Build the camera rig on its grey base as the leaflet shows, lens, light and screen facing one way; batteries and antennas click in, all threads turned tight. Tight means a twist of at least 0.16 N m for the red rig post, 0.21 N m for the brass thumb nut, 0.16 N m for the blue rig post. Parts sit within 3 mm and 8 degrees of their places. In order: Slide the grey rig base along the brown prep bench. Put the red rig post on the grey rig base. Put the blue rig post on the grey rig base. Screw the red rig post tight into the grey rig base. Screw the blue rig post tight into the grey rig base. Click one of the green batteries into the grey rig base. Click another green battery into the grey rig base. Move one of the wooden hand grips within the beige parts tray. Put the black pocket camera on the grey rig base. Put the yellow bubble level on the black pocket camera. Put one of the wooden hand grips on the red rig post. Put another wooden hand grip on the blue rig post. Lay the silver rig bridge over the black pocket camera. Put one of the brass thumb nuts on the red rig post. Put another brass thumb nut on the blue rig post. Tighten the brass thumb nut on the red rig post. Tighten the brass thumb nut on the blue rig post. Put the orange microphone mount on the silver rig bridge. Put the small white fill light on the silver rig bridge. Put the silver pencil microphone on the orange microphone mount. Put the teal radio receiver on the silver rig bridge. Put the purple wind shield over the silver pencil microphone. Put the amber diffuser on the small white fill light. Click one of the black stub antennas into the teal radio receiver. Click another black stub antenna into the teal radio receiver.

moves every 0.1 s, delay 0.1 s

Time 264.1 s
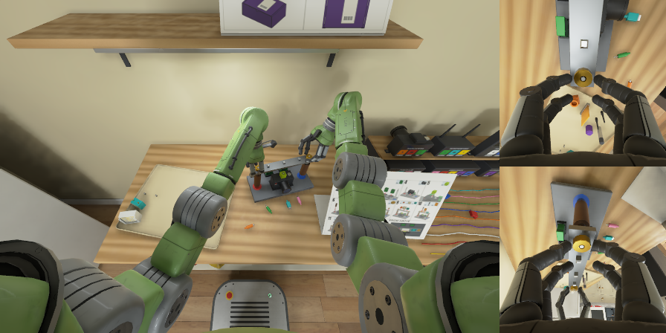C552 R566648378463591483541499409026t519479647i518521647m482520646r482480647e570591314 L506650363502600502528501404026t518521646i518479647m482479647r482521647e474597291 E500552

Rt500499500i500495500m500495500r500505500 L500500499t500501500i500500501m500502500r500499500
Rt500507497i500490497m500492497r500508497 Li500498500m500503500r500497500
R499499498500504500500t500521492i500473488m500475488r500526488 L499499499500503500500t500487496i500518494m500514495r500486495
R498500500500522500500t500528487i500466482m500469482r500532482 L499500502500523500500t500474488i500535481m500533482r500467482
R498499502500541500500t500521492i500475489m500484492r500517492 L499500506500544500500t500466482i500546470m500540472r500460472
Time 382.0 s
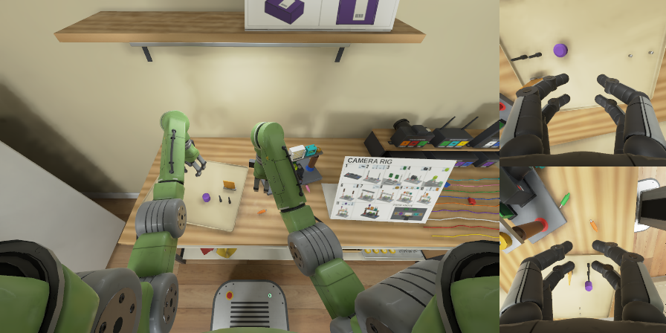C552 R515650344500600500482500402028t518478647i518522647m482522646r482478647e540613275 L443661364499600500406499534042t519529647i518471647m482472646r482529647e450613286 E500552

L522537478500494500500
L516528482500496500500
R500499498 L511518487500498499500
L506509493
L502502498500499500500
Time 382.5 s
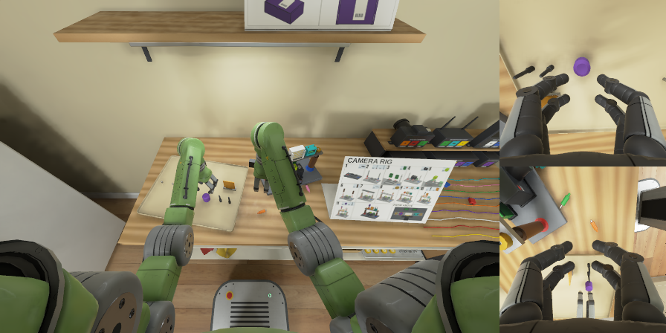C552 R515650344500600500482500402028t518478647i518522647m482522646r482478647e540613275 L452677355500600500404500527042t519529647i518471647m482471646r482529647e453621278 E500552

hold
hold
hold
hold
L499512498500501500500
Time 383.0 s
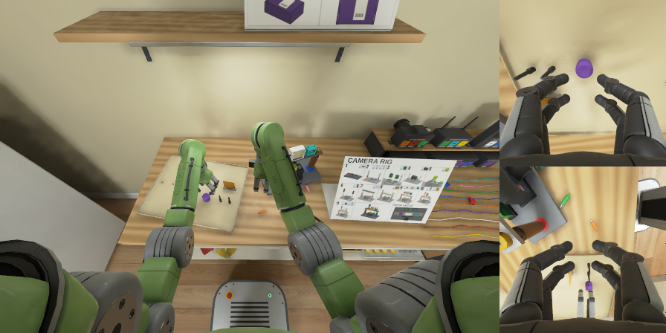C552 R515650344500600500482500402028t518478647i518522647m482522646r482478647e540613275 L452677355500600500403500526042t519529647i518471647m482471646r482529647e453620277 E500552

L498524497
L498525498
L499519499
L500511499
hold
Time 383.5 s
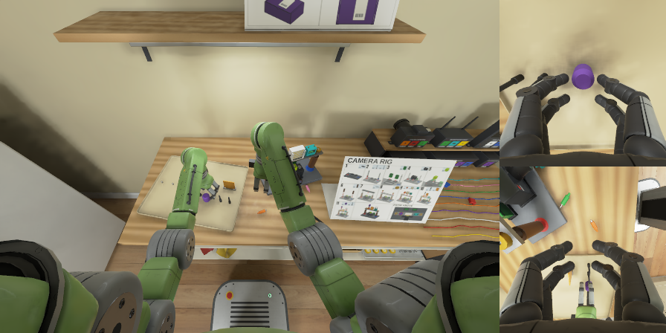C552 R515650344500600500482500402028t518478647i518522647m482522646r482478647e540613275 L451688354500600500404500527042t519529647i518471647m482471646r482529647e453624277 E500552

hold
hold
R479509511t500503500i500497500m500498500r500503500e489498513 Lt500496500i500503500m500502500r500496500
R457519523t500503499i500495499m500496499r500504499e477498527 L501500499t500491500i500509500m500508500r500491500e500500501
R447522528t500508498i500487496m500489497r500512497 Lt500487500i500512500m500512500r500487500
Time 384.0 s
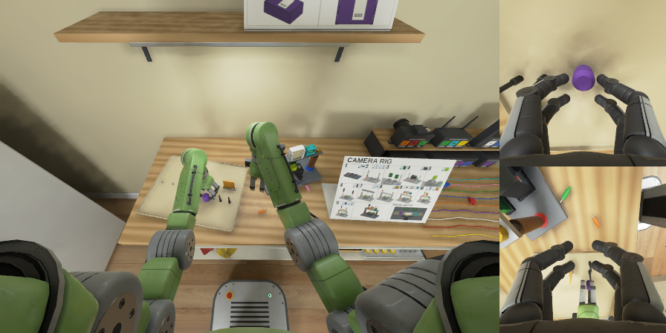C552 R503655351501600499482500402023t518480646i518519647m482519646r482481646e535611281 L451687355500600500404500527032t519523647i518475647m482475646r482524647e452624277 E500552

R447521528t500502499i500497499m500498499r500502499 Lt500494500i500511500m500512500r500492500
R449520526501501501500t500506498i500491497m500492497r500508497 Lt500500499i500500499m500505500r500494499
R452519523t500497501i500506502m500504502r500495502 Lt500496499i500504499
R463514517i500505502m500504502 Lt500488496i500512496m500507497r500490496
R475509512 L500496498t500482494i500521493m500516493r500482493
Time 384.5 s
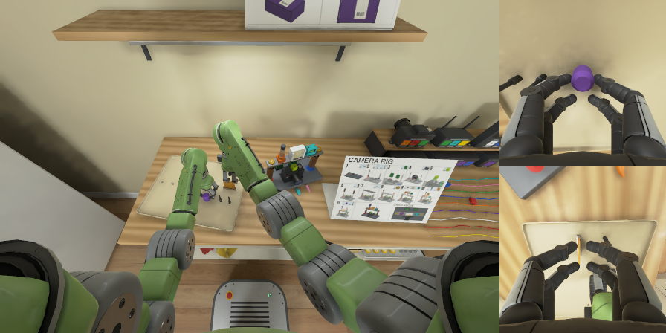C552 R480665363501600499481499402020t518482646i518517646m482517646r482483646e520609296 L451687354500600500404500527029t519520647i518476647m482486645r482513645e453624276 E500552

R488504505 L494479498500498500500t500480492i500528489m500521490r500479490
L486465499500496500500m500515493r500485493
R501499499 L473476499500493500500t500482493i500529489m500510496
L463496499500490500500i500528489
L466503499500491500500
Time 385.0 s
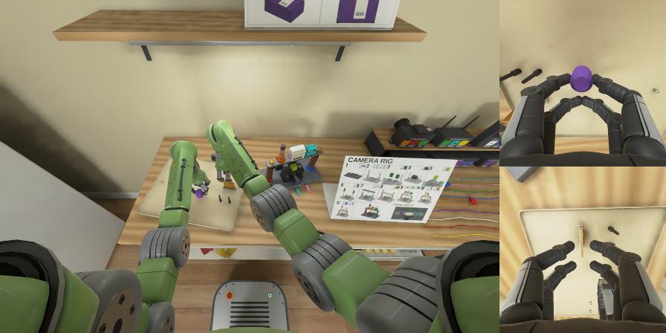C552 R477666364500600500481500402022t518481646i518519647m482519646r482481647e517608299 L438679354500600500401500515027t519519647i518476647m482493642r482505642e449620277 E500552

L476503500500494500500
L488502500
hold
R502499498 L502498498
hold
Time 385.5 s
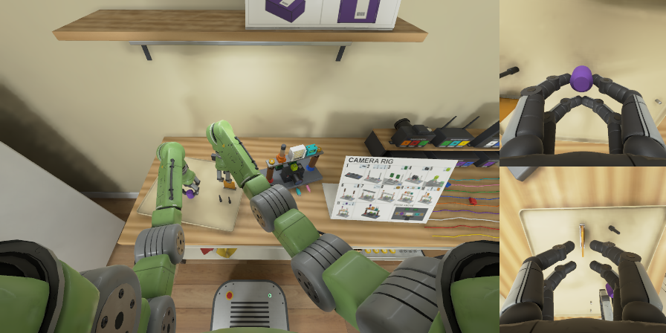C552 R477666364500600500481500402022t518481646i518519647m482519646r482481647e518608298 L433679354500600500401500511027t519519647i518476647m482493642r482505642e447620278 E500552

hold
hold
hold
L501500500
hold
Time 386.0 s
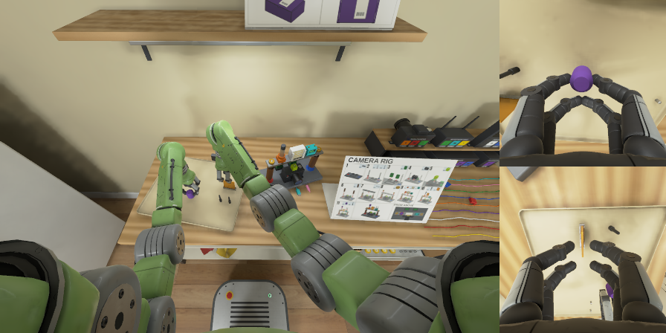C552 R477666364500600500481500402022t518481646i518519647m482519646r482481647e518608298 L433680354500600500401500511027t519519647i518476647m482493642r482505642e447620278 E500552

hold
hold
R502512499500501500500e500498501 Le500504502
R503525499
R502525499
R501519499
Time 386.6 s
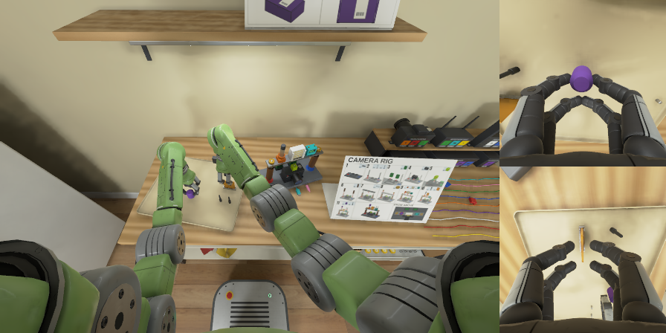C552 R478673364500600500481500402022t518481646i518519647m482519646r482481647e518609298 L433680354500600500401500511027t519519647i518476647m482493642r482505642e447621278 E500552

R501510498
hold
hold
hold
hold
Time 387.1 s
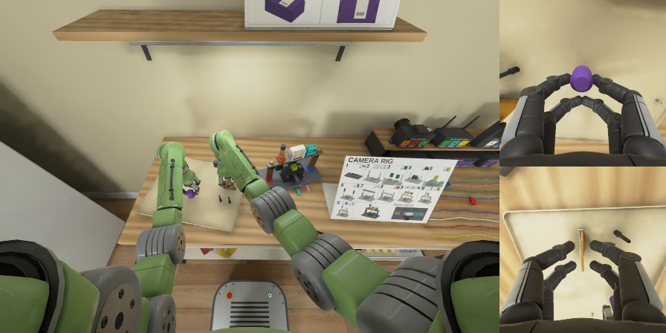C552 R478677364500600500481500402022t518481646i518519647m482519646r482481647e518610298 L433680354500600500401500511027t519519647i518476647m482493642r482505642e447621278 E500552

R502499499
hold
R502499499
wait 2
R501500499t500502500i500497500m500498500r500503500 L514483509500505500500t500480492i500532486m500513493r500487493
Rt500504500i500495500m500495500r500505500 L525468519500509500500t500479491i500534485m500515492r500485492
R501500499i500495500r500505500 L524470518500509501500t500478491
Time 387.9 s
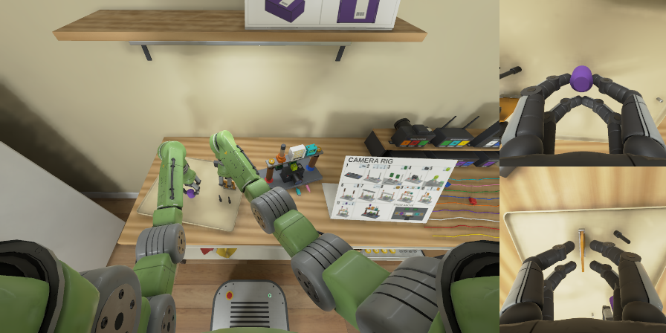C552 R478677364500600500481500402018t518483646i518517647m482517647r482483647e519610298 L439673359500600500402500518027t519519647i518476647m482494642r482505642e449618282 E500552

R501500499t500504500i500495500m500495500r500506500 L517480512500507500500
Rt500504500i500495500m500495500r500506500 L509489505t500481492i500530487m500512494r500488494
Rt500504500i500495500m500495500r500506500 L503496500t500487496i500522493m500504499r500496499
Rt500504500i500494500m500495500r500506500 Lt500490497i500518494m500501500r500499500
Rt500504501i500494500m500495500r500506500
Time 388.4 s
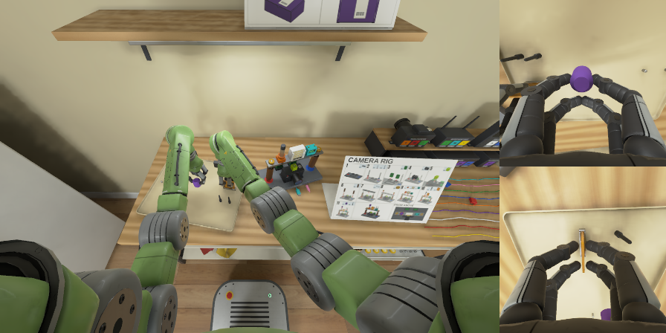C552 R478677364500600500481500402005t518489646i518510647m482510647r482491647e518610298 L443668362500600500403500524028t519520647i518476647m482493643r482505643e450615285 E500552

Rt500504501i500494500m500495500 Lt500488496m500501499
Rt500505500i500499499m500499500r500501499
Rt500504498i500492496m500492497r500509496
R502496498t500511493i500481489m500481490r500520489
R506475496t500517489i500470482m500472483r500530482e504500496
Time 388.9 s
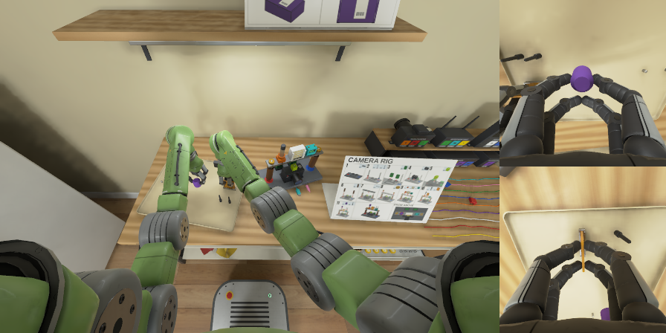C552 R478677364500600500480500402000t518492647i518508647m482509647r482492647e518610298 L443668362500600500403500524028t519520647i518476647m482492643r482506643e450615285 E500552

R514454492t500519489i500470482m500471482r500530481e508499495
R529453484m500472483r500530482
R542462476i500472483
R548467473
R549468473
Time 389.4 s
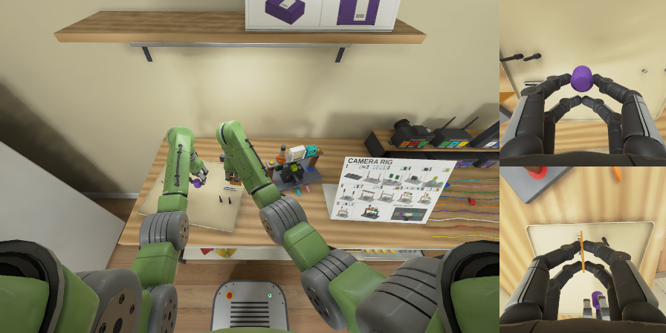C552 R492658357499600501480501402000t518492646i518506646m482507646r482494646e529613288 L443669362500600500403500524028t519520647i518476647m482492643r482506643e450615285 E500552

R547470474
R544472476
R535478481
R524485486
R512492492e505487493 Le500501501
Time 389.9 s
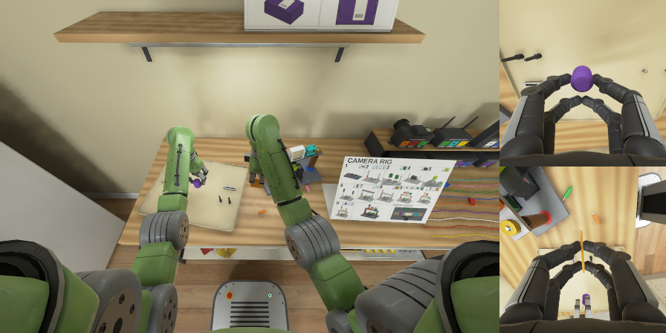C552 R513644345499600501480501402000t518492646i518506646m482507646r482494646e540607276 L443669362500600500403500524028t519520647i518476647m482492643r482506643e449615286 E500552

hold
hold
hold
hold
hold
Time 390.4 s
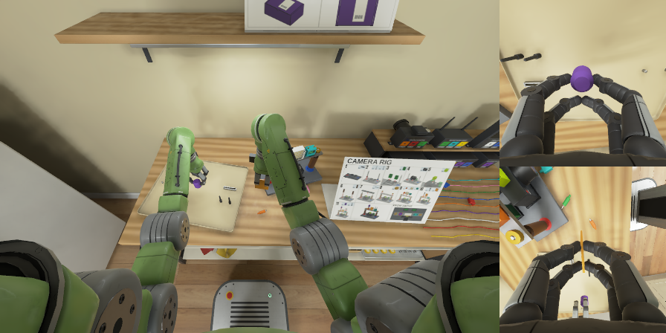C552 R515643344500600500480500402000t518492646i518506646m482507646r482494646e540606275 L443669362500600500403500524028t519520647i518476647m482492643r482506643e449616285 E500552

hold
L500498499
R501499499
hold
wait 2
B500492500
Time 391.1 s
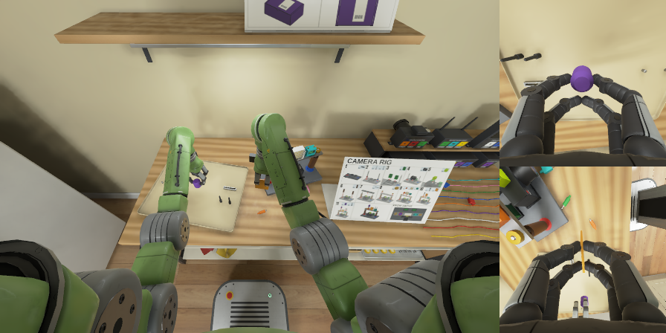C552 R515643344500600500480500402000t518492646i518506646m482507646r482494646e540605275 L443669362500600500403500524028t519520647i518476647m482492643r482506643e449616286 E500552

B500478500
B500463499
B501454499
B501452499
L504499499500500501500 B501455499
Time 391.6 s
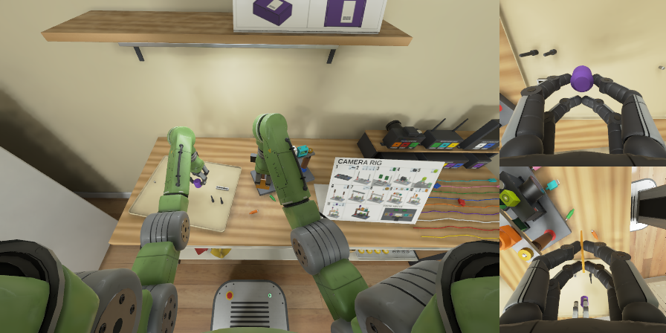C552 R516643344500600500480500402000t518492646i518506646m482507646r482494646e540606275 L443669362500600500403500524028t519520647i518476647m482492643r482506643e450616286 E500552

B500465499
B500479499
hold
hold
L496500499
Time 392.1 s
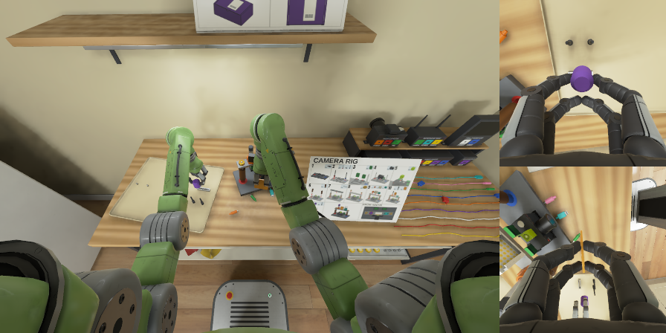C552 R514643344500600500481500402000t518492646i518506646m482507646r482494646e539605275 L441669362500600500403500524028t519520647i518476647m482492643r482506643e448616286 E500552

hold
hold
Ri500472484m500471482r500529483
hold
hold
